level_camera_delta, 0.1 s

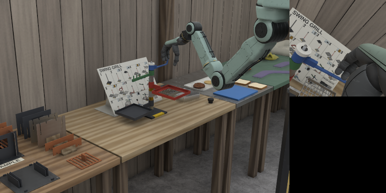R 148 573 2276, -11 99 12, -68 -16 72, 64, tips 20 14 149, 27 98 150, 5 96 150, -16 100 146. Base. Camera 887, 0 33 94, 100 0 0

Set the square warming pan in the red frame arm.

R539530522504502503482t500509500i500489500m500489500r500489500 B500500500
